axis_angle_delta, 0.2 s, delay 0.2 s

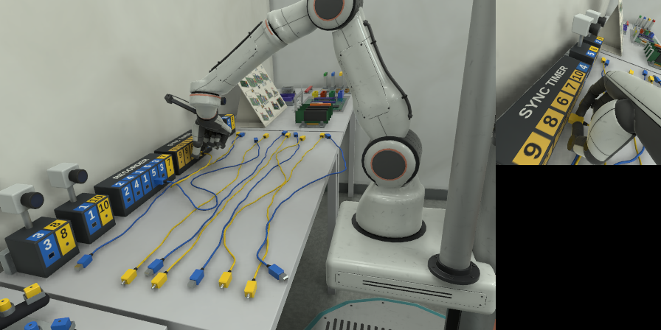R 670 -192 31, 35 2 -93, 5 -100 0, 1, tips 24 51 154, 26 82 157, 9 64 89, -15 61 80, -31 59 72. Base. Camera 86 826 429, 35 -87 -36, -94 -34 -8

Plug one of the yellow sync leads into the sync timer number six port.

position: 0.8 0.2 0.0; rotation: -0.31 0.30 0.90 0.2; gripper: 0.0; thumb: 0.4 2.3 -1.1; index: 0.4 -2.3 -1.5; middle: 0.0 0.0 0.0; ring: 0.0 0.0 0.0; little: 0.1 0.0 0.0
base: 0.0 0.0 0.0
